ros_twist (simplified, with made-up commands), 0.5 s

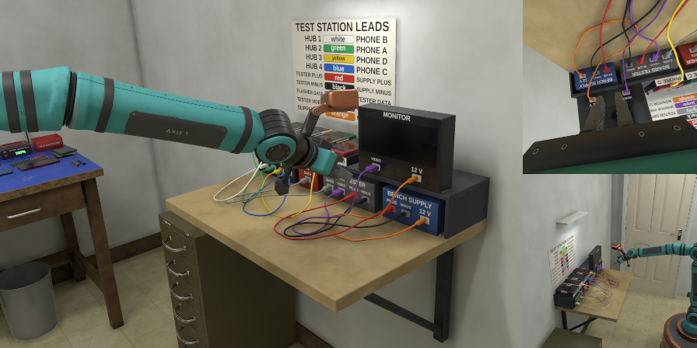R 846 -178 162, 82 -4 -57, 6 100 0, 20. Camera 67 -878 535, 59 74 -33, 77 -64 -7

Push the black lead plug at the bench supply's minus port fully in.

twist: {linear: {x: 0.154, y: -0.040, z: -0.121}, angular: {x: 0.00, y: -0.03, z: -0.01}}
gripper: {position: 0.020}
